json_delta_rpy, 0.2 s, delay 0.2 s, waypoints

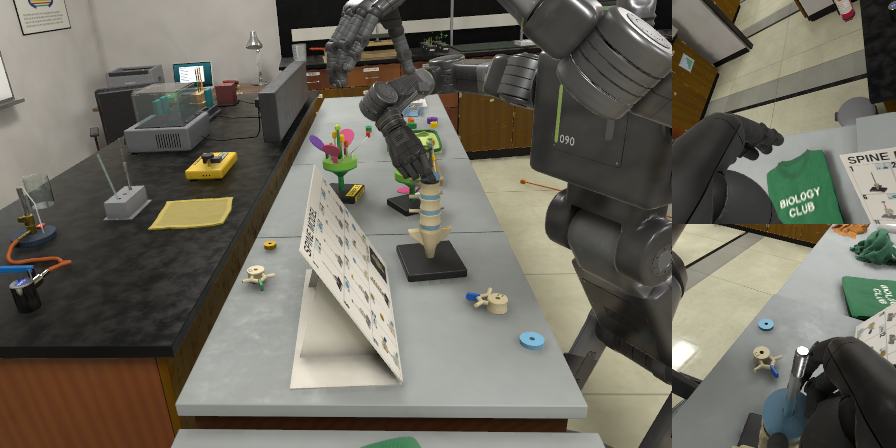R 201 -293 219, -45 21 -86, 42 91 0, 23, tips 16 21 106, 17 73 108, 6 45 63, -10 43 56, -22 42 51. L 499 -5 522, 0 0 -100, -100 0 0, 96, tips 15 12 123, 21 -106 124, 4 -106 125, -13 -107 122, -28 -104 102. Base. Camera 868 685 638, -36 -84 -40, -90 42 -7

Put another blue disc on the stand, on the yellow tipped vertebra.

{"right": {"position": {"x": 0.4, "y": -0.1, "z": -8.4}, "rotation": {"roll": -0.4, "pitch": -0.4, "yaw": 0.6}, "grip": 0.08, "thumb": {"thumb_x": 0.1, "thumb_y": 4.0, "thumb_z": -1.1}, "index": {"index_x": 1.0, "index_y": -4.0, "index_z": -1.0}, "middle": {"middle_x": 0.0, "middle_y": 0.0, "middle_z": -0.1}, "ring": {"ring_x": -0.1, "ring_y": 0.3, "ring_z": -0.2}, "little": {"little_x": 0.4, "little_y": 0.0, "little_z": 0.0}}, "left": {"position": {"x": 0.5, "y": 0.4, "z": -0.2}, "rotation": {"roll": 0.0, "pitch": 0.0, "yaw": -0.1}}, "base": {"forward": -0.3, "left": 0.3, "turn_left": 0.0}}
